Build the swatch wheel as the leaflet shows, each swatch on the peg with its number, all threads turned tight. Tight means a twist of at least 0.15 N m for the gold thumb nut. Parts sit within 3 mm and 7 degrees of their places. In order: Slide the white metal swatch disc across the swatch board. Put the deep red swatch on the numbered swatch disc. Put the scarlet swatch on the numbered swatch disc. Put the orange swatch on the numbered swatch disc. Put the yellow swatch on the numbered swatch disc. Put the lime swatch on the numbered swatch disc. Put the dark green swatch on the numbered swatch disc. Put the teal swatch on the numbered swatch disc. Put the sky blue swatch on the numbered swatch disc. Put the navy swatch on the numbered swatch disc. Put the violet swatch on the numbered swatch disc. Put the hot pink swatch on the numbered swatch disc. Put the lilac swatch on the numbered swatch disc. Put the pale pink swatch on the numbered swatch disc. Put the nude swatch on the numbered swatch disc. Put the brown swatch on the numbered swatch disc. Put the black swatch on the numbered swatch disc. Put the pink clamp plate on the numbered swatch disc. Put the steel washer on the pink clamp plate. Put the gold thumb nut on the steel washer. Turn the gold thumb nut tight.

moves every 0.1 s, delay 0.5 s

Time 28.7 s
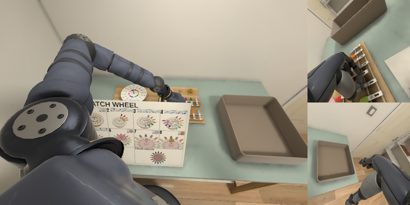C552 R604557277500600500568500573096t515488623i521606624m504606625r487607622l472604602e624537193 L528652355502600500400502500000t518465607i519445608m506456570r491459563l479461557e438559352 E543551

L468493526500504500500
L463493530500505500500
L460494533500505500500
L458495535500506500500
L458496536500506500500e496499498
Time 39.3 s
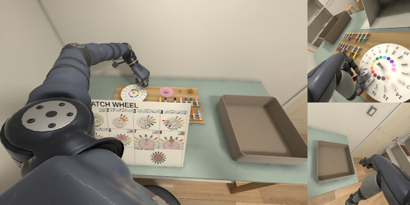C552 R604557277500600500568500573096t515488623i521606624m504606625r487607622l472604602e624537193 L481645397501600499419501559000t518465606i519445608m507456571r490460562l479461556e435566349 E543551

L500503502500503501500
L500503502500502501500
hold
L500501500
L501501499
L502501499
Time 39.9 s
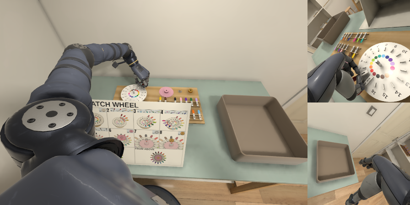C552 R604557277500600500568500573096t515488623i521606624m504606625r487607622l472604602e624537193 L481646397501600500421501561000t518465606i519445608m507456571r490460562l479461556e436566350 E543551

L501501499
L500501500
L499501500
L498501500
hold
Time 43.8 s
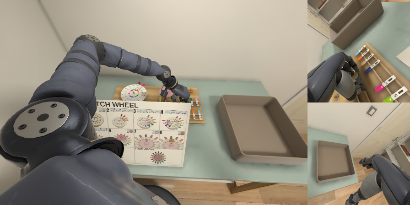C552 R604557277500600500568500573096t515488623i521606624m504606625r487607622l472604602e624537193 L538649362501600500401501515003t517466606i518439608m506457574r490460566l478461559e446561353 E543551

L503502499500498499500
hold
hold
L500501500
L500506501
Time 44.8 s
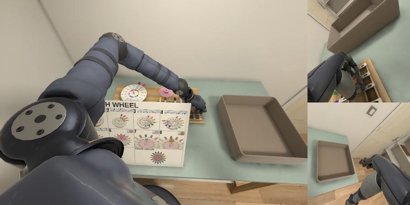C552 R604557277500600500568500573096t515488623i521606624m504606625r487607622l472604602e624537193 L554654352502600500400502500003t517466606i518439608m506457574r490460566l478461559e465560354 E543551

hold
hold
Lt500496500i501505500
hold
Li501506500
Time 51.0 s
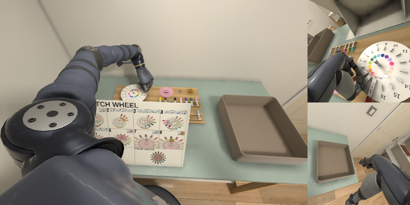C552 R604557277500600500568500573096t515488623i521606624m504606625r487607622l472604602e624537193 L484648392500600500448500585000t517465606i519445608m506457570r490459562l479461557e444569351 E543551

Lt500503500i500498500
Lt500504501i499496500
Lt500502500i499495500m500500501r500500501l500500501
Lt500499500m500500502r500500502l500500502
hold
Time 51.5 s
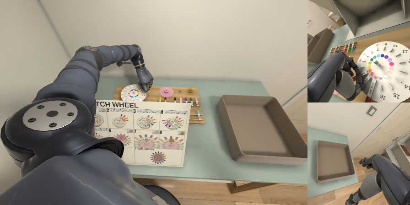C552 R604557277500600500568500573096t515488623i521606624m504606625r487607622l472604602e624537193 L484648392500600500448500585000t517465606i519445608m506457570r490459562l479461557e443569351 E543551

L501499500m500500502r500500502
L503494498500497500500m500500502
L506489496500493500500r500501501l500500501
L515493491500482500500r500501501
L525500485500470499500
L532506480500461499500e467492490
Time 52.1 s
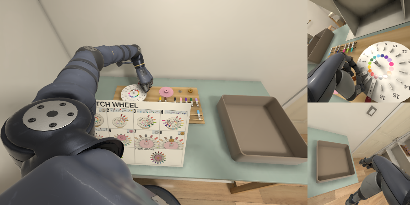C552 R604557277500600500568500573096t515488623i521606624m504606625r487607622l472604602e624537193 L484648392500600500448500585003t517466606i518440608m506457572r490459564l478461558e443569351 E543551

L536509478500456499500e472490491
L534511479500458499500
L530511482500464499500
L522511486500475498500
L513511491500485498500
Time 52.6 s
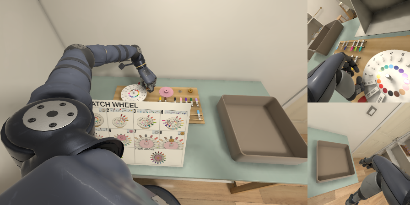C552 R604557277500600500568500573096t515488623i521606624m504606625r487607622l472604602e624537193 L489645389500600500432500573003t517466606i518439608m506457574r490460565l478461559e434566349 E543551

L506508496500493499500
hold
hold
hold
L499506499500500499500
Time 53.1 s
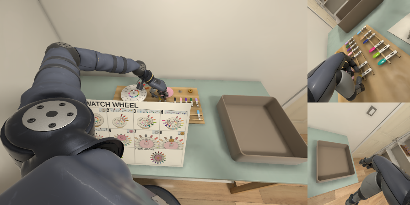C552 R604557277500600500568500573096t515488623i521606624m504606625r487607622l472604602e624537193 L508651378501600500400501506003t517466606i518439608m506457574r490460566l478461559e425563346 E543551

L498512499
L499511500
L500507501501500499500
hold
hold
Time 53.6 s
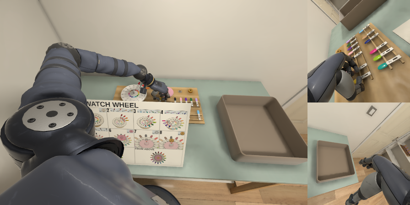C552 R604557277500600500568500573096t515488623i521606624m504606625r487607622l472604602e624537193 L509654377502600500400502500003t517466606i518439608m506457574r490460566l478461559e426564346 E543551

hold
hold
Lt501497500i501505499
Lt501496500i501506499
hold
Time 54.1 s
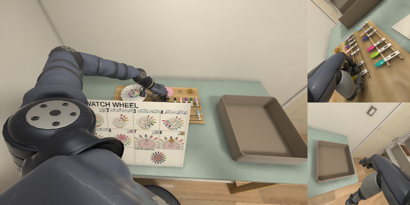C552 R604557277500600500568500573096t515488623i521606624m504606625r487607622l472604602e624537193 L509658377504600500400504500003t517466606i518439608m506457574r490460566l478461559e426566346 E543551

Lt500498500i500505500
L500501500t500501499i500501499
Lm500500499r500500498l501500499
Lm500500498l501500498
Lt500499500i500502500m500500497
Li500502500r500499498l500500498
L500499499
L500498499
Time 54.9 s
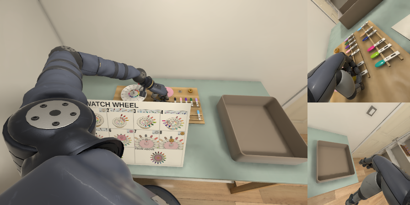C552 R604557277500600500568500573096t515488623i521606624m504606625r487607622l472604602e624537193 L509658377504600500400504500000t518464607i518444609m506457574r490460566l478461559e426566346 E543551

L500493500t500498499m500500499
L500488501
L498487501500503500500
L496489501500506500500
L495491502500509500500
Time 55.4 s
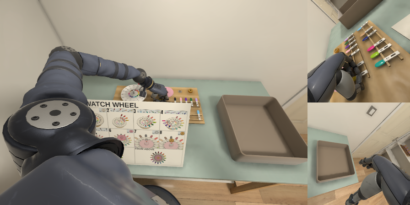C552 R604557277500600500568500573096t515488623i521606624m504606625r487607622l472604602e624537193 L509658377504600500400504500000t518465606i519445608m506457571r490460563l479461557e426566346 E543551

L494491503499512500500
L492492504499515501500e505498503
L491492503500518501500
L489492504500521500500
L486492505500524500500
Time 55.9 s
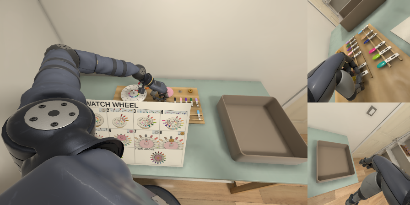C552 R604557277500600500568500573096t515488623i521606624m504606625r487607622l472604602e624537193 L508653377504600500400504504000t517465606i519445608m506457570r490459562l479461557e425564346 E543551

L484492507500529501500
L482493508500534501500
L479494509500539501500e529501510
L478494509501542501500
L480495509501538501500
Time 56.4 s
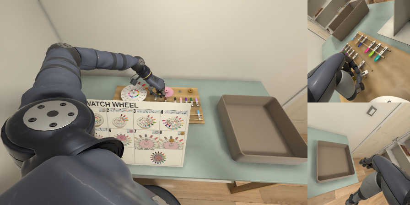C552 R604557277500600500568500573096t515488623i521606624m504606625r487607622l472604602e624537193 L503648379503600499406503535000t517465606i519445608m506457570r490459562l479461557e426564347 E543551

L482499507500532502500
L487503505500523502500
L492506503501515501500
L496505501501508501500
hold
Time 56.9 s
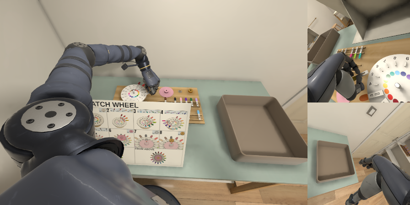C552 R604557277500600500568500573096t515488623i521606624m504606625r487607622l472604602e624537193 L494644383502600499442502581000t517465606i519445608m506457570r490459562l479461557e438566351 E543551

hold
hold
L501502502500501500500
L502503503
hold
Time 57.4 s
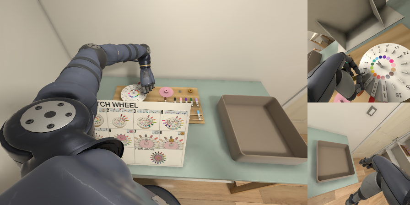C552 R604557277500600500568500573096t515488623i521606624m504606625r487607622l472604602e624537193 L486645385500600499486501599000t517465606i519445608m506457570r490459562l479461557e446568352 E543551

L500502500
L500502499
L500501499
L500501498
L500502498
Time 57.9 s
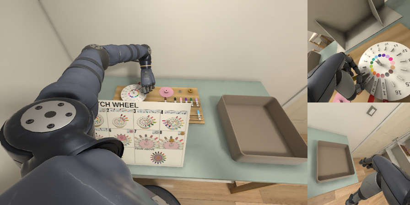C552 R604557277500600500568500573096t515488623i521606624m504606625r487607622l472604602e624537193 L487646386500600499487501599000t517465606i519445608m506457570r490459562l479461557e448568352 E543551

L500501500
L500501501
L500501502
hold
L499501500
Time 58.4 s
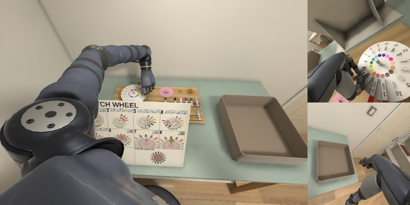C552 R604557277500600500568500573096t515488623i521606624m504606625r487607622l472604602e624537193 L487647386500600499487501599000t517465606i519445608m506457570r490459562l479461557e448569352 E543551

L498501499
L498501499
L498501499
hold
hold
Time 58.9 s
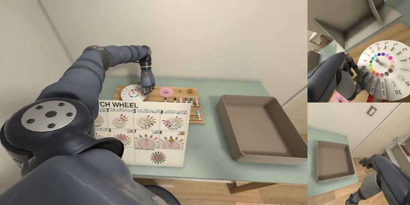C552 R604557277500600500568500573096t515488623i521606624m504606625r487607622l472604602e624537193 L487648386500600499487501599000t517465606i519445608m506457570r490459562l479461557e449569352 E543551

hold
Lt500499500
Lt500499500i500501500
Lt500502500i500498500
Lt500503500i500497500
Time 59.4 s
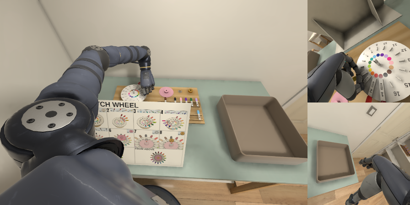C552 R604557277500600500568500573096t515488623i521606624m504606625r487607622l472604602e624537193 L486648386500600499487501599000t517464606i519445608m506457570r490459562l479461557e448569352 E543551

hold
Lt500501500i499496500m500500502r500500502l500500501
Ll500500502
Lm500500502
L501497499500499500500m500500502r500500501
L503491496500496500500m500500502r500501501l500500501
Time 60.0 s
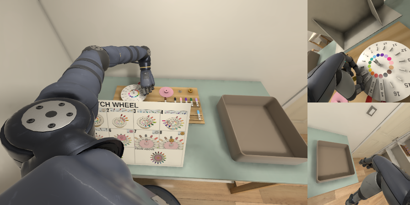C552 R604557277500600500568500573096t515488623i521606624m504606625r487607622l472604602e624537193 L486648386500600499487501599002t517466606i519443608m506457570r490459562l479461557e448569352 E543551

L510490490500487500500
L518495481500475500500r500500501e474492496
L525501472499464499500e466492493
L531504466499456499500
L533506464499453499500
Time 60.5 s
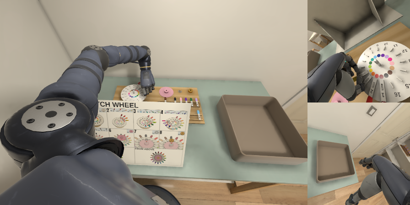C552 R604557277500600500568500573096t515488623i521606624m504606625r487607622l472604602e624537193 L486647385500600499485501599003t517467606i518439608m506457573r490459565l478461559e448569352 E543551

L533508464500453499500m500500501
L530508468500458498500
L523506474500467498500e488494495
L518505480500475498500e497491500
L516506484500479498500e503491503
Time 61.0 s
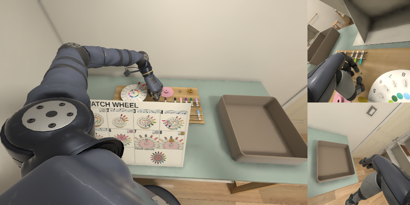C552 R604557277500600500568500573096t515488623i521606624m504606625r487607622l472604602e624537193 L499647372500600499431501572004t517467606i518439608m506457573r490460566l478461559e433565349 E543551

L513509486500482499500e506494504
L509509489500487499500
L505505494500493499500
hold
hold
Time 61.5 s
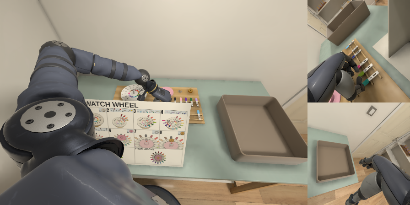C552 R604557277500600500568500573096t515488623i521606624m504606625r487607622l472604602e624537193 L512650357502600499401502515004t517467606i518439608m506457574r490460566l478461559e423562345 E543551

L499501500
L499506500
L500511501500501500500
L500511500
L499508500
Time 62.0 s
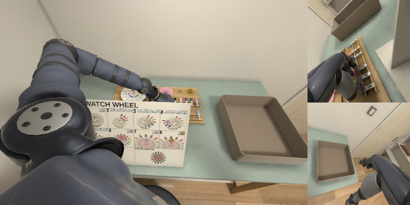C552 R604557277500600500568500573096t515488623i521606624m504606625r487607622l472604602e624537193 L516653354504600500400504499004t517467606i518439608m506457574r490460566l478461559e425561347 E543551

L500504500
hold
L500500500
hold
hold
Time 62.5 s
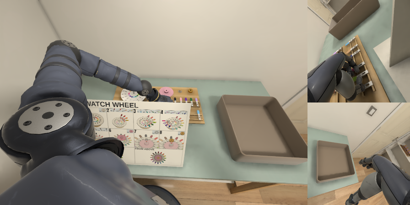C552 R604557277500600500568500573096t515488623i521606624m504606625r487607622l472604602e624537193 L516657354504600500400504500004t517467606i518439608m506457574r490460566l478461559e427562347 E543551

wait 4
Lt500499500
hold
Lt500496500i501506499
Lt500496500
Li501505500
